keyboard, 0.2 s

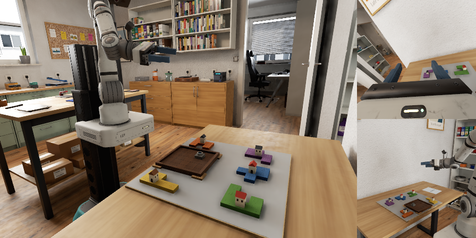R -30 -30 754, 97 16 -20, -24 33 -91, 80. Base. Camera 368, -1 27 96, 100 4 0

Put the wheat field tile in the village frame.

> a16 f38 s25 j6 x34
